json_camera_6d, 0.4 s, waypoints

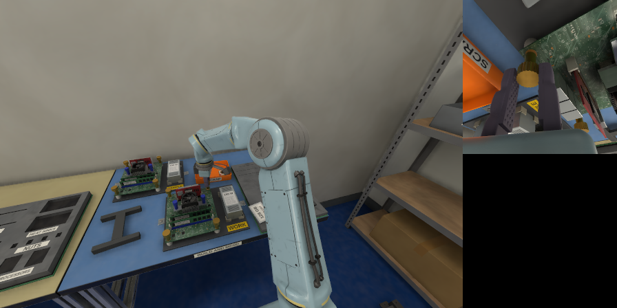R -104 123 704, 0 85 53, -5 53 -85, 22. Camera 527, 0 -85 -53
{"arm": {"position": [-0.104, 0.123, 0.704], "rotation": [0.999, 0.026, -0.046, -0.053, 0.528, -0.848], "gripper": 0.022}}

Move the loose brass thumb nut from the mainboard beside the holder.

{"arm": {"position": [-0.095, 0.121, 0.706], "rotation": [0.701, -0.375, 0.606, 0.713, 0.372, -0.594], "gripper": 0.015}}
